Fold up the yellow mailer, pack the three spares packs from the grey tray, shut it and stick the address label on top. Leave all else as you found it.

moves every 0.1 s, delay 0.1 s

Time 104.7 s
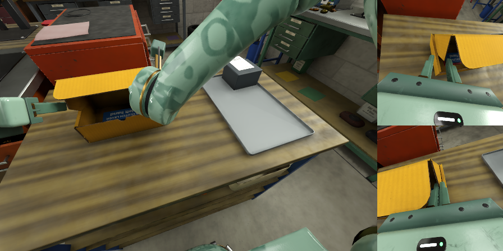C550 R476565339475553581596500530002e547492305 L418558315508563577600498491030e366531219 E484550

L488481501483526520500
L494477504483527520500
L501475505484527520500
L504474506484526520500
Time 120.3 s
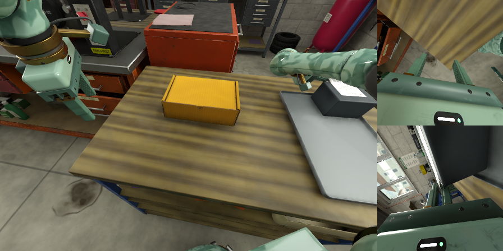C550 R640574370597523491478597511001e601536309 L442556312495599516529517406065e390506257 E484550

hold
hold
hold
hold
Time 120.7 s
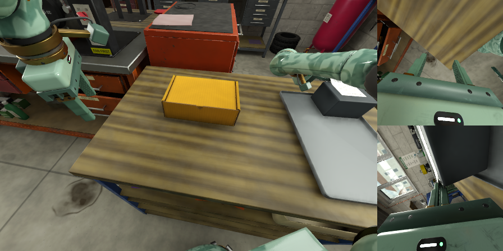C550 R640574370597522491479597511001e600536309 L442556312495599516529517406065e391506257 E484550

R500494499506500500500
R500487498513500499500
R500483497515500499500
R500481497513500499500
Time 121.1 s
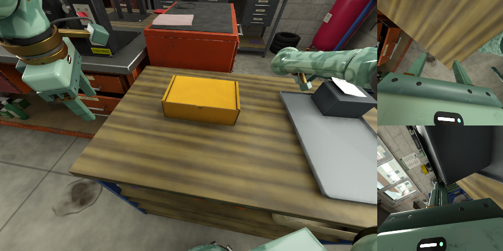C550 R640571370597522493480596520000e602534308 L442556312495599516529517406065e390506257 E484550

R499478497510500499500e508487493
R499474496508499499500
R498471495507495499500
R496470495506490499500
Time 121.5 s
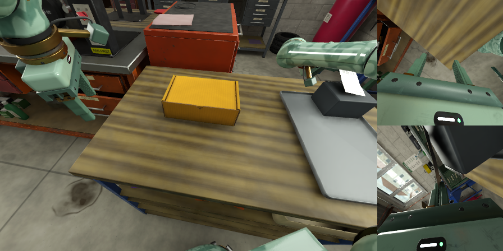C550 R639562369598521497481592535000e607529304 L442556312495599516529517406065e391505257 E484550

R489471495504484500500
R479473495503479500500
R463482493503479500500
R449491492502481500500e506496493
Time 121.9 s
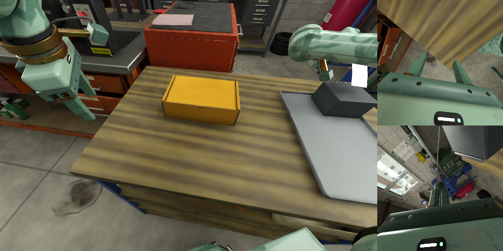C550 R634550367595521521472589536000e618526294 L442556312495599516529517406065e390505257 E484550

R442498492501483500500e497493502
R440500493500483500500e493492507
R439500492500482500500
R438500492500482501500
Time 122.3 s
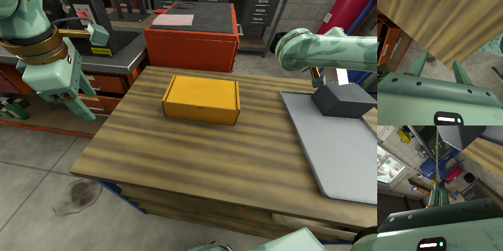C550 R610548364586521547463588529000e618524292 L442556313495599516529517406065e391506257 E484550

R438501492500483501500
R437501492501483501500
R438500492501482500500
R437500492500482500500
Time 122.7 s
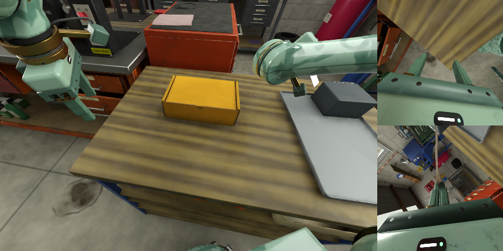C550 R584548360570521568455587519000e611519298 L442556312495599516529517406065e391506257 E484550

R438501492500482501500
R438501492500482501500
R437501492500482501500e463486516
R438501492501482501500e462486514
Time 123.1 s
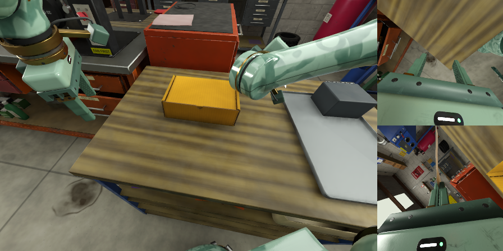C550 R557548357549521585451587507000e599514306 L442556312495599516529517406065e391506257 E484550

R439500491501482500500
R440501491500482500500
R447502493500484501500
R455503494500487501500
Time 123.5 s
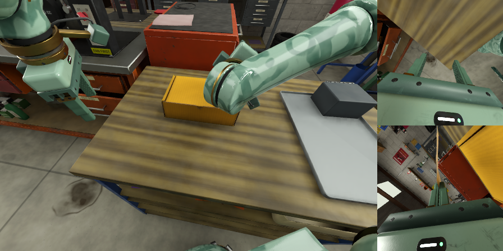C550 R531548354525520595450586495000e584510312 L442556313495599516529517406065e391506257 E484550

R463505496500490500500
R468506497500493500500
R474506497500495500500
R481505497500496500500
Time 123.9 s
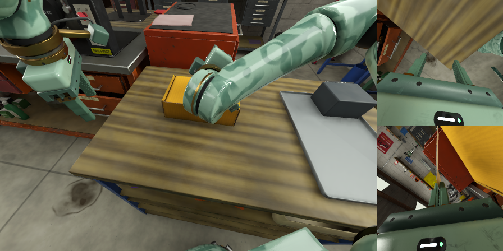C550 R514550352510520597451586488000e573513315 L442556313495599516529517406065e391506257 E484550

R490503498
hold
hold
hold
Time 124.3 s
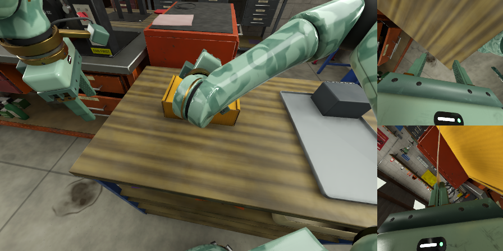C550 R509552351507520598451586486000e569514316 L442556313495599516529517406065e391506257 E484550

R500505500504502499500
R500511501508504499500
R499513502509505499500e472498501
R500512502508505499500e470491498
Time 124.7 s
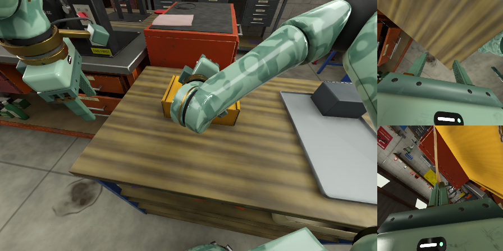C550 R509554352510514599452587492000e565515317 L442556313495599516529517406065e390506257 E484550

R499512501506503499500e474496498
R498513500503501499500
R496514500500500500500
R494513500498499500500
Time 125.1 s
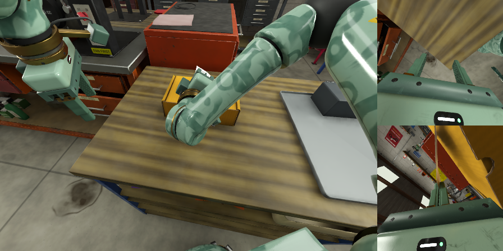C550 R508560353515505599453588503000e555514317 L442556313495599516529517406065e391506257 E484550

R493513500496499499500
R493513501496498498500
R494514501495498497500
R495515500494498495500
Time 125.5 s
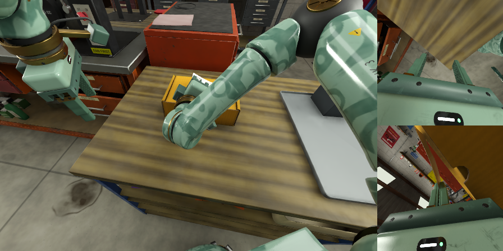C550 R505566353513509599454589498000e554518318 L442556313495599516529517406065e391506257 E484550

R496513500493497493500
R497511500493497492500
R498506499496498494500
hold
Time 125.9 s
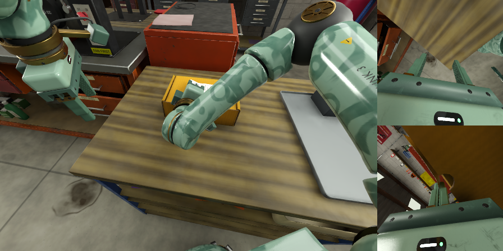C550 R503572353511517598463592488000e554522318 L442556313495599516529517406065e391506257 E484550

R500500499
hold
R501500500500500500513
R501499500
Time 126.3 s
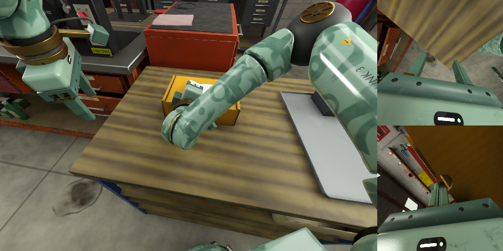C550 R503573353511518598465593487000e554522318 L442556313495599516529517406065e391506257 E484550

R501498499
R500500499
R501499499
hold
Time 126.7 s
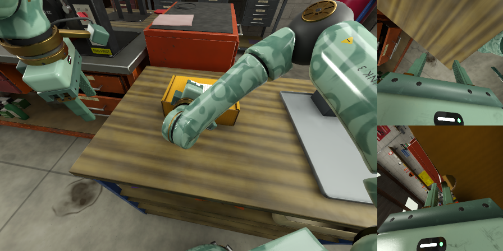C550 R503572354511517598466593487013e554521318 L442556313495599516529517406065e391506257 E484550

R499500498
R493498498
R486496498498501501500
R486493498494502504500
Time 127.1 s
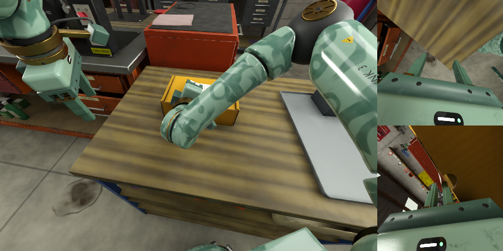C550 R502571353511518598466593487013e553521318 L442556313495599516529517406065e390506257 E484550

R490491498490504508500
R499490498484507514500
R505490498479510518500
R508490499477512519500
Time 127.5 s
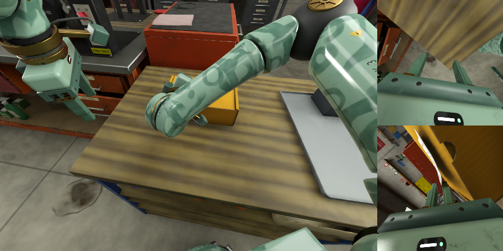C550 R498568353514534593453585476013e554518318 L442556313495599516529517406065e391506257 E484550

R509491499476512520540
R510493499477513520540
R512495499478514519540
R513498500480518516513
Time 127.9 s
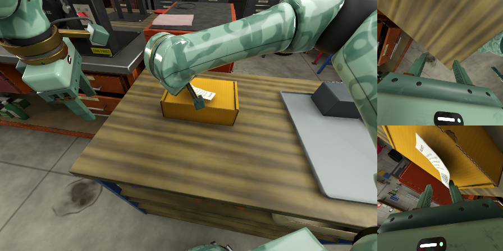C550 R502565352514568572426556462053e565516317 L442556313495599516529517406065e390506257 E484550

R513500501481522514500
R513502501482524514500
R515503501482524514500
R515504501481524513500
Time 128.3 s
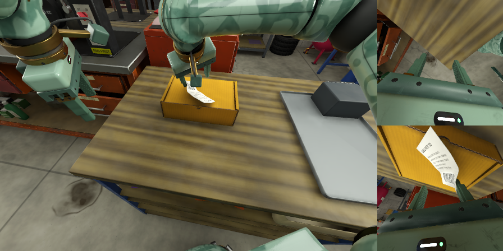C550 R508565353514588544406526477066e571515316 L442556313495599516529517406065e391506257 E484550

R515504501481523513500
R513504501483521512500
R512504501486519511500
R507502500492512506500
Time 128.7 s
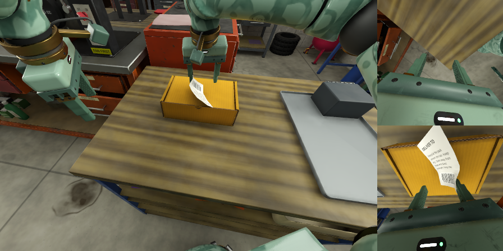C550 R514567353506599515400505507066e576516316 L442556313495599516529517406065e391506257 E484550

R503500500497504502500
hold
hold
R495500500 L495500507499513502465
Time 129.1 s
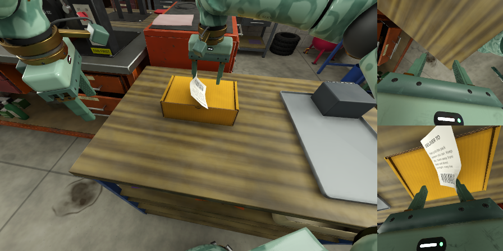C550 R516567354501600507402500518066e578517315 L442556313495599516529517406065e391506257 E484550

R489500501500500500478 L490500515499527504500
R486500502 L487500519499532504500
R487499501500500500467 L486499519499533504500
R489499501 L487499519499534505500
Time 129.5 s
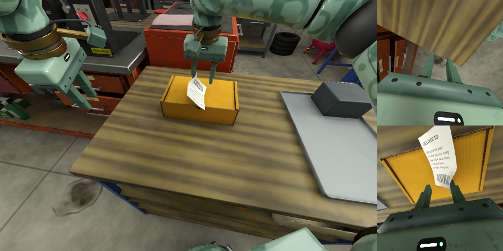C550 R512568354501600506402500518044e575517316 L439556318496599516498516401030e390511259 E484550

R489499501501500500479 L487500519499534505500
R493499501 L487500520499534505500
R498499500500500500500 L487500519499534505500
L487500519499534505500
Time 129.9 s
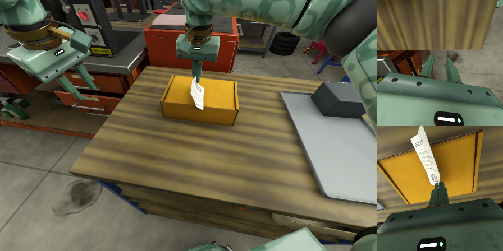C550 R507567355501600507402500518000e570517317 L433556327497599515448512415030e391518263 E484550

R500498499 L487499519499534504500
R499489500 L487499519499534504500
R498479500 L487500519499534505500
R498473499 L488500517500531505500
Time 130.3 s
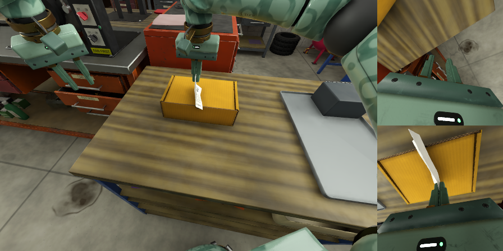C550 R507566355501600507402500518000e570516317 L427556335499599514413506452030e394524268 E484550

R497471499501499500500 L490500514500526504500
R492474498504497498500 L494499508500516502500
R488479496508494495500 L498499503
R483487494513488491500
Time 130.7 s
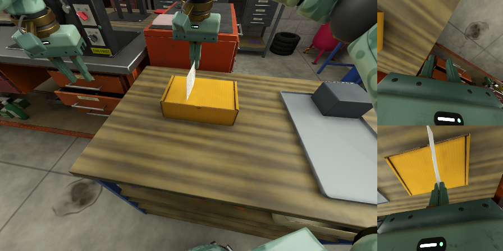C550 R505554355502600509401501516000e566510315 L423556341498599513401500487030e398527271 E484550

R480495493518484488500
R478498492521482486500
R477499491522482486500
R476500491522482487500
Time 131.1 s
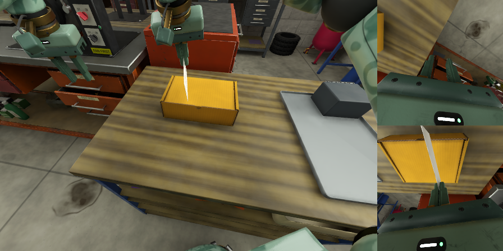C550 R497551353514593535401516496000e559506314 L423556342498599514401500487030e398527272 E484550

R477500492521483487500
R477500492520483487500
R477500491520482487500
R477499491521482487500
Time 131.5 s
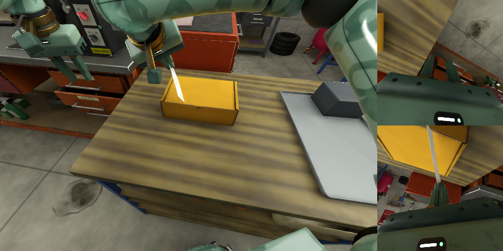C550 R486551349517573566410539479000e549505312 L423556342498599514401500487030e398527272 E484550

R477499492522482487500
R476500492521482487500
R476500491521482486500
R477500491521482486500
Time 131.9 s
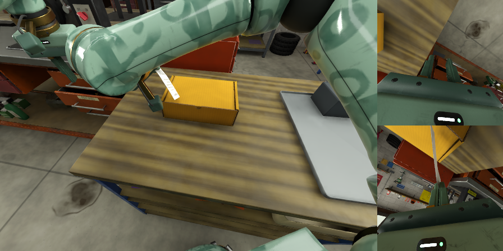C550 R476551346508546588428563473000e540506311 L423556342498599514401500487030e398527272 E484550

R477499492521482487500
R479499493520483488500
R482500493516486490500
R490500495509492494500
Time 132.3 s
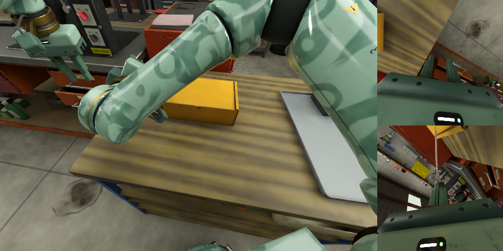C550 R466551343489517598449584480000e534510310 L423556342498599514401500487030e398527272 E484550

R497499498
hold
hold
B500500496
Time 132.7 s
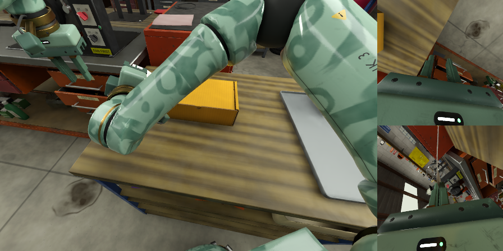C550 R463551341482510598455588483000e532510310 L423556342498599514401500487030e398527272 E484550

B501502483
B502504465
B502506449
B503507440
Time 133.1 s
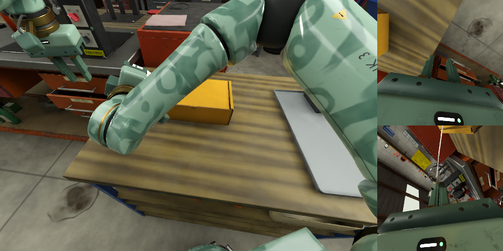C550 R463551342483510598455588483000e532510310 L423556342499599514401500487030e398528272 E484550

B503508437
B503507441
B502506450
B502504465
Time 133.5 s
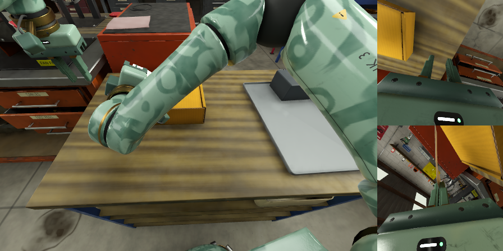C550 R463551342483510598455588483000e532510310 L423556342498599514401500487030e398527271 E484550

B501501484
hold
hold
hold
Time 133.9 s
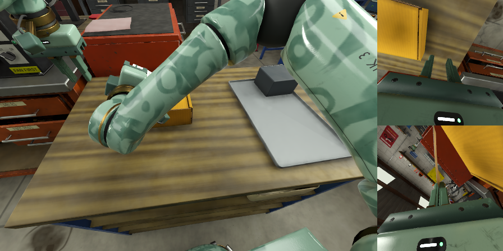C550 R463551341482510598455588483000e532510310 L423556342498599514401500487030e398527271 E484550

hold
R503506502501501500500
R504512503502501500500
R504516503503501501500
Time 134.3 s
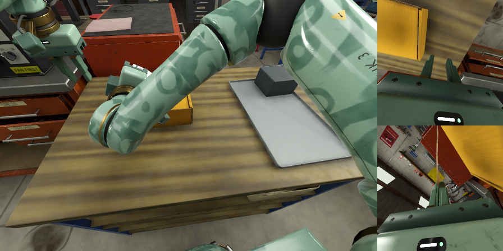C550 R464552342483509598455588484000e532511310 L423556342498599514401500487030e398527272 E484550

R503516503503502501500 L502499500
R500516501 L512500502
R496516499 L524501504499500500500
R494515499499499499500 L536502507
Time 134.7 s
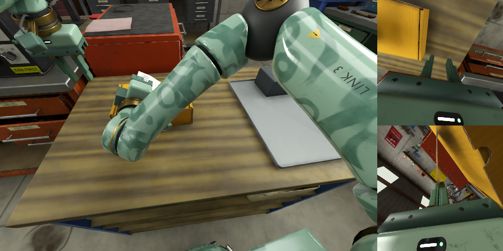C550 R465559343485506599454588488000e530516311 L425557342499599514401500487030e399527272 E484550

R492515498497498498500 L543503508498500500500
R492515498496498496500 L546503509
R493517498495497494500 L547503509498500500500
R495516498495497491500 L545504508
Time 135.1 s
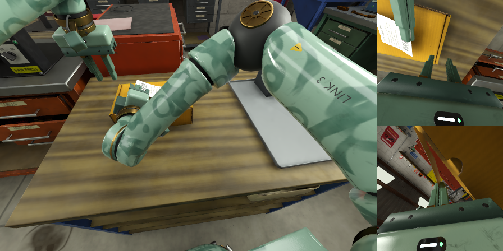C550 R461566343483510598457589484000e526520311 L442558346498599511401500487030e411526279 E484550

R496513499496497488500 L545505507499501499500
R498508499497498491500 L541508504
L535511500500500500500
L531514498
